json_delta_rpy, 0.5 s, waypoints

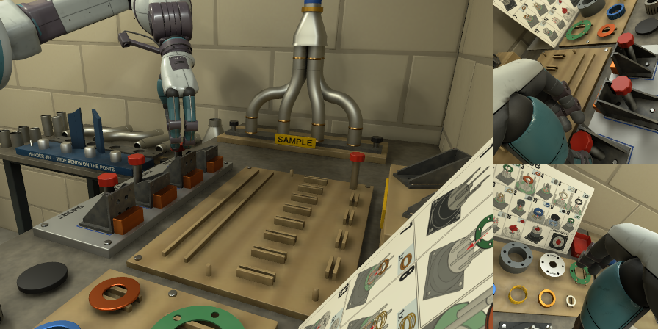R 691 -276 322, 0 0 -100, 95 -32 0, 119, tips 21 -14 152, 30 130 154, 6 130 155. L 654 261 105, -1 0 -100, -77 63 0, 37, tips 22 -29 154, 34 -86 154, 9 -86 154. Base. Camera 1091 -311 295, -41 85 -33, 90 44 2

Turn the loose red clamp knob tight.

{"right": {"position": {"x": 0.1, "y": -0.3, "z": 0.0}}, "left": {"position": {"x": -0.3, "y": -0.3, "z": -0.9}, "rotation": {"roll": 0.7, "pitch": -0.4, "yaw": 33.9}, "thumb": {"thumb_x": 0.1, "thumb_y": 0.0, "thumb_z": 0.0}, "index": {"index_x": 0.0, "index_y": 0.1, "index_z": 0.0}, "middle": {"middle_x": 0.0, "middle_y": -0.1, "middle_z": 0.0}}}
